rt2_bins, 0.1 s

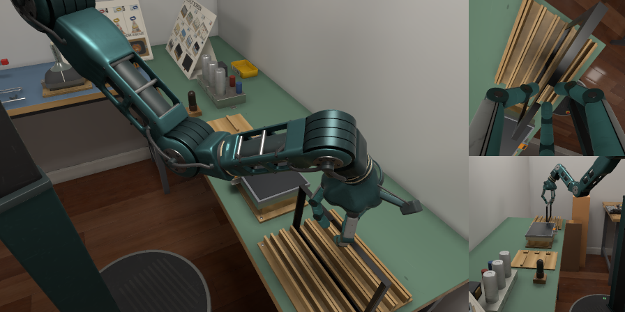R 276 -503 162, 1 0 -100, -93 37 0, 28, tips 0 -22 152, 19 11 153, -19 11 152. Base. Camera -116 -620 643, 54 54 -64, 70 -71 -1

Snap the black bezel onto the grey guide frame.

0 129 128 128 128 128 128 224 128 128 128 128 128 128 128 128 128 128 128 128
